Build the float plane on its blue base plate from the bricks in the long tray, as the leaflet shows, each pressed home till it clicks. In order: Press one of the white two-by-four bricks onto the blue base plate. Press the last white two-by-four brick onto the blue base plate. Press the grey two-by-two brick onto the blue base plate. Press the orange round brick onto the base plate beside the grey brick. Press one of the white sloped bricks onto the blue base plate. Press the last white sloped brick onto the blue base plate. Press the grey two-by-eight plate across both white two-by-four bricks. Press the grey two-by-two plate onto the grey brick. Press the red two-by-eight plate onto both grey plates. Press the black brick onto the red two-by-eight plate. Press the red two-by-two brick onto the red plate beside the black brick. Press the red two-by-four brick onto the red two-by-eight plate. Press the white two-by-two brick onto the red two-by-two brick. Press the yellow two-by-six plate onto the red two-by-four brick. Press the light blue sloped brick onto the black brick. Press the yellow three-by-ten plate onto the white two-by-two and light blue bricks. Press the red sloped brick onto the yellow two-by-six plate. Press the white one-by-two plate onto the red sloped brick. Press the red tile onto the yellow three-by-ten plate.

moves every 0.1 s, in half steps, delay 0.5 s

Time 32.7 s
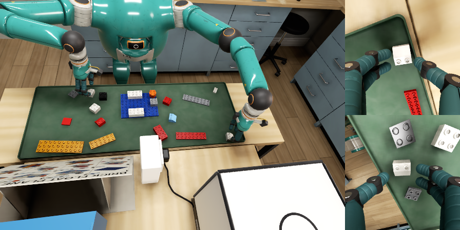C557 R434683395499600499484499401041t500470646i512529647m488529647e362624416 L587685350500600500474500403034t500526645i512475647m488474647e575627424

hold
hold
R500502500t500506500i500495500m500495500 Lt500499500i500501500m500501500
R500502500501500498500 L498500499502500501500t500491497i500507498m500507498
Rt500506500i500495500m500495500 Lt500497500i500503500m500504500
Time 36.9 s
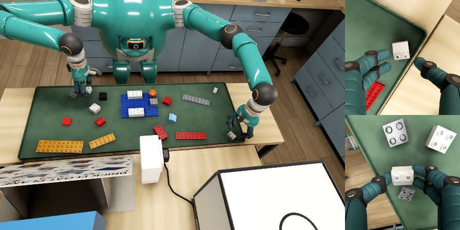C557 R432681392500600500488500401027t500478645i512522646m488522646e362624416 L589678351500600500552500415035t500527646i512474647m488475647e576624425

L500524500
L502512501
Rt500508497i500493498m500493498
Ri500494498
Rt500506498m500494498 Lt500499500i500501500m500501500
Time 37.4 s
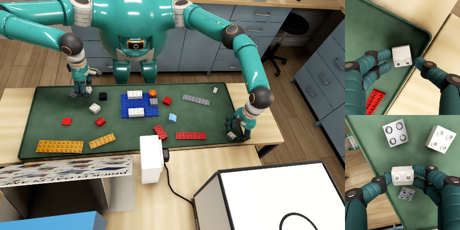C557 R432681392500600500488499401027t500478645i512522646m488522646e362624416 L589686352500600499549499413035t500527646i512474647m488475647e578624426

Rt500507498
Rt500509497i500493498m500493498 L500502500502500501500t500490497i500508498m500508498
Rt500511497i500492498m500492498 Lt500496500i500504500m500504500
Rm500491498 Lt500491497i500507498m500507498
Lt500481492i500514495m500516495
Lt500472486i500521492m500524491
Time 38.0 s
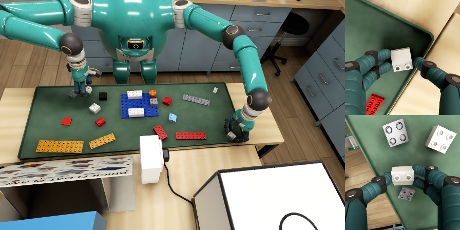C557 R432681392500600500488500401027t500478645i512522646m488522646e362624416 L589687352500600499548499413034t500526646i512475647m488475647e579625427

Rt500509497i500493498m500492498 Lt500477489i500515494m500523491
Rt500508498i500494499m500494498 Lt500481492i500507498m500523492
Rt500507498i500495499 L499502502t500489496i500497502m500520493
R497496495500498500500t500506498m500495498 L497490503500506500500t500494499i500492504m500516495
R494492485500494500500i500495499 L496472502500516500500t500496500i500491504m500514496
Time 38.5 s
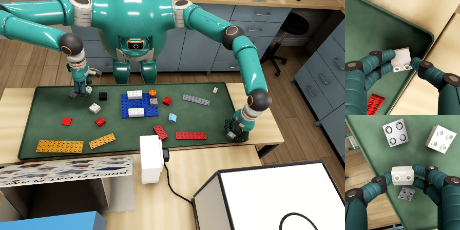C557 R432681392500600500488500401027t500478645i512522646m488522647e362624416 L589688352500600500548500413019t500518643i512487643m488477646e578626426

R490490477500490500500i500496499 L477462507500536500500t500499501i500491504m500512497
R487490474500490500500t500507498i500495499 L445468517500558500500t500499500i500492503m500509498
R484494466500488500500t500508497i500494498m500493498 L417478530500572500500t500499500i500493502m500507498
R481496457499488502500t500509497i500493498 L399486537502578501500t500499499i500495501m500505498
R477498448499488502500 L392492539502582501500t500499500i500496501m500504499
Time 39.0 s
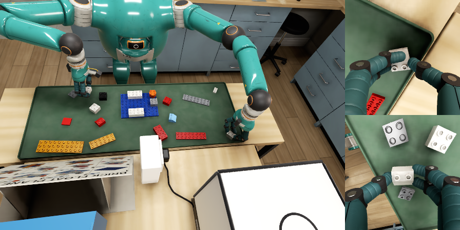C557 R432681391500600500489500401027t500478646i512523646m488522646e362624416 L589686352500600500546500411016t500517644i512493642m488475647e578624427

R477498446500488500500t500510497i500492498m500492498 L389494539502586501500t500499500
R477498446498488499500m500491498 L389492539500590500500t500495499i500501500m500506499e493478505
R476498447497488500500 L387492538500594500500t500492497i500503499m500508498
R478498451499488502500m500492498 L389492539502598501500m500507498
R483498458500488500500 L390494538502600501500t500494498
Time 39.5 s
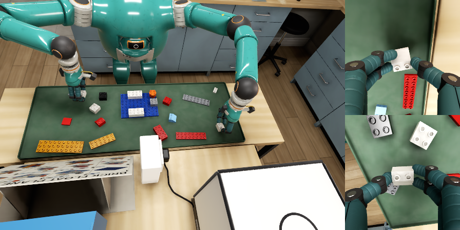C557 R428679382499600500499500400027t500478645i512522646m488522646e362625415 L570679359500600500488500401024t500522645i512483645m488478646e582616433

R485498465500490500500 L390494538502602501500t500496499i500500501m500506498
R485498467497490500500t500509497i500493498m500493498 L389494539502602501500m500506499e465492477
R490500477 L389494539502602501500t500497499i500499500e456488475
R495500491 L389494539502602501500i500499500
L389498539502600501500t500498500m500505499
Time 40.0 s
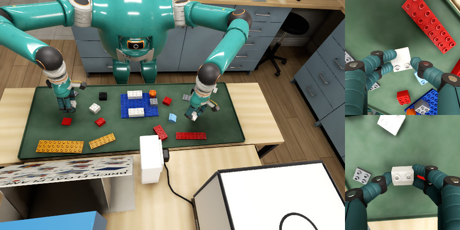C557 R422678368499600500510500401027t500478645i512522646m488522646e364627413 L540677370500600500416500446022t500520645i512484645m488478647e579613432

L389500539502598501500t500499500i500498500
L389502539502592501500m500504499
L389500539499588502500e427502470
L394500536499584502500m500503499e428500475
L403498535500582500500e428504478
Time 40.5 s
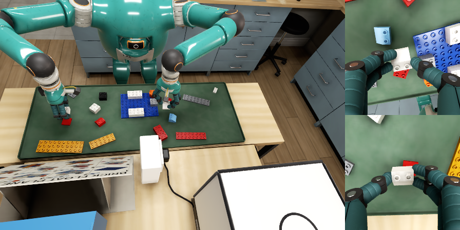C557 R419678362499600499516499401027t500478645i512522646m488522646e364627412 L510676380501600500407500537023t500521645i512483646m488478647e567611425

L421502529502578501500t500497499m500504499e437512480
L438506522502576501500i500501500e453516485
Re503494500 L462506513502554501500t500496499m500505499e469512491
L483502505499524502500
R501498498500498500500 L497498500499506502500
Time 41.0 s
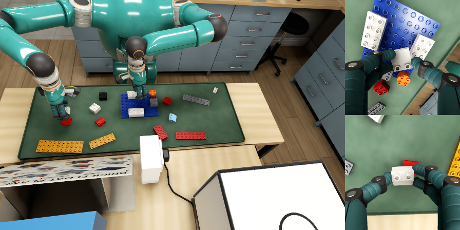C557 R419678362499600498516499401027t500478645i512522646m488522646e364627412 L481676391501600500466500594025t500522646i512481646m488478647e548613417

Lt500497499
Lt500498499i500499500m500504499
L500510500502500501500
L502528501505500504500m500503499
L502536501t500497499m500505499
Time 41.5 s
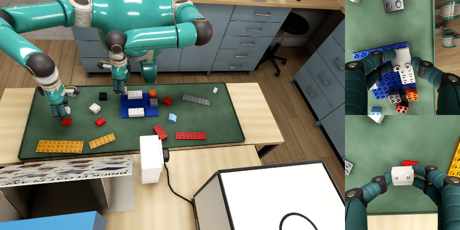C557 R419678362499600498516499401027t500478645i512522646m488522646e365626412 L469676395500600500512500599024t500521646i512482646m488478647e541615415

L503532500t500494498i500502499m500507498
L502520501t500493498i500504499m500508498
Lt500493498
L500502500
Lt500495498i500500501m500507498
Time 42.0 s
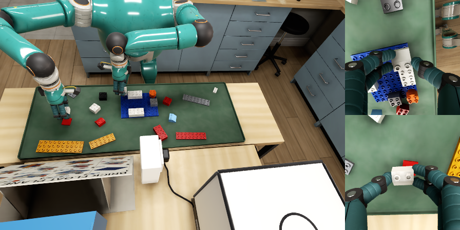C557 R419678362499600499517499401027t500478645i512522646m488522646e365627412 L469680395499600502512498599025t500522645i512481646m488478647e542618414

Lt500497500i500498501m500505499
L502504501t500498500i500497501
L503508503498500499500t500498500m500504499
L506508499t500498499
L505504497t500499499i500498500m500503499
L504504498
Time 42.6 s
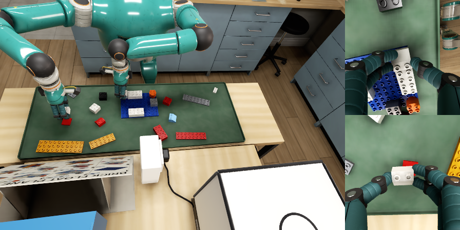C557 R419678362499600499517499401027t500478645i512522646m488522646e365627412 L469684395498600502512498599022t500521645i512485645m488478647e542619413

R500500500 L503504503i500498501
L502504504t500495499i500500501m500505499
L502504501t500492498i500503500m500508498
L501504498t500490497i500506498m500511497
Lt500492498m500510497
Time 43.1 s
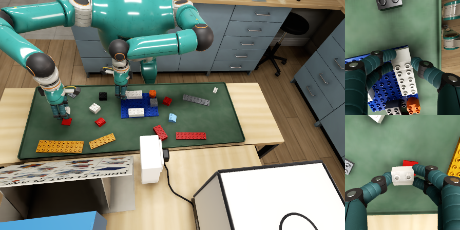C557 R419678362499600499517499401027t500478645i512522646m488522646e365627412 L470685395499600501512499599025t500522645i512482646m488478647e543620413

Lt500494499i500502500m500508498
Lt500496499i500498501m500506498
Lt500498499i500497501m500505498
Lt500499499i500499500m500503499
L501502498t500499500i500501500m500500501
